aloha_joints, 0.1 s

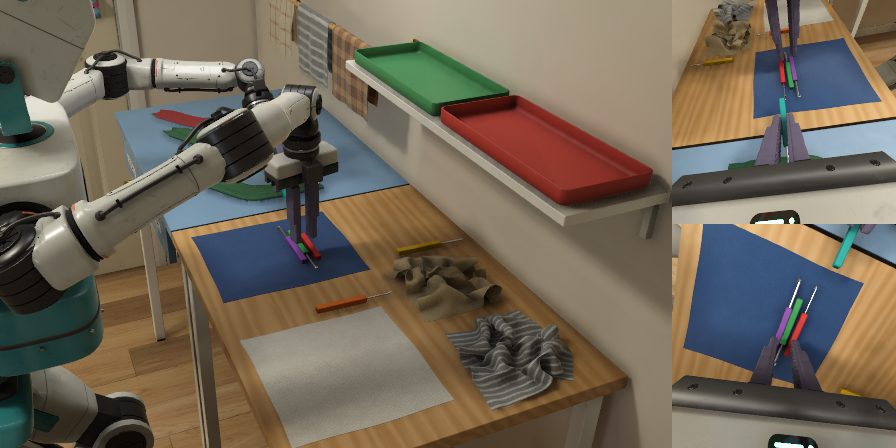R joints 113 0 -116 65 -58 78 -47, 521 14 829, 1 1 -100, 98 22 1, 23. L joints 91 52 -93 71 -43 74 -79, 547 205 836, 0 -73 -68, -100 0 0, 10. Torso joints 198. Base. Camera 96 -1138 1554, 34 80 -50, 92 -39 0
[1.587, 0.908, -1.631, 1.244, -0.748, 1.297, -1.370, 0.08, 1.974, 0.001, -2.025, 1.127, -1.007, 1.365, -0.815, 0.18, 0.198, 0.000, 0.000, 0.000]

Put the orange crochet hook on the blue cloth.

[1.587, 0.908, -1.631, 1.244, -0.748, 1.297, -1.370, 0.06, 1.972, 0.058, -2.010, 1.173, -1.035, 1.374, -0.970, 0.18, 0.198, 0.000, 0.000, 0.000]
